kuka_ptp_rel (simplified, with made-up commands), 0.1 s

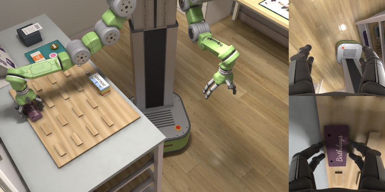R joints 72 32 27 36 141 117 -48, 257 -730 35, 0 0 -100, -46 89 0, 69, tips 18 -43 147, 18 42 147, -18 42 147, -18 -42 147. L joints 7 -43 83 73 60 -148 143, 394 234 99, 0 0 -100, 0 -100 0, 126, tips 18 74 147, 18 -74 147, -18 -74 147, -18 74 147. Torso joints 709. Base. Camera 1338 -324 1285, -64 11 -76, 20 98 -2

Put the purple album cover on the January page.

R: GRIP(51.7)
R: SET_thumb({thumb_x 0.0, thumb_y 6.0, thumb_z 0.0})
R: SET_index({index_x 0.0, index_y -6.0, index_z 0.0})
R: SET_middle({middle_x 0.0, middle_y -6.0, middle_z 0.0})
R: SET_ring({ring_x 0.0, ring_y 5.0, ring_z 0.0})
